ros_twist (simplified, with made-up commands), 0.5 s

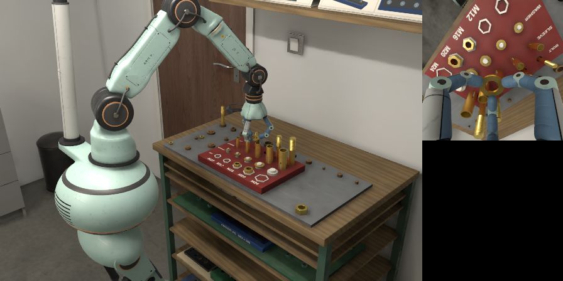R 464 -163 949, 1 0 -100, 96 27 1, 36, tips 0 -27 133, 22 13 132, -23 13 132. Base. Camera -628 -1214 1681, 58 69 -44, 76 -65 -3

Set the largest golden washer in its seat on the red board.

twist: {linear: {x: -0.044, y: -0.197, z: -0.023}, angular: {x: 0.00, y: 0.00, z: -0.14}}
gripper: {position: 0.021}
thumb: {thumb_x: 0.000, thumb_y: 0.000, thumb_z: 0.000}
index: {index_x: 0.000, index_y: 0.000, index_z: 0.000}
middle: {middle_x: 0.000, middle_y: 0.000, middle_z: 0.000}
cmd_vel: {linear: {x: 0.000, y: 0.000}, angular: {z: 0.000}}
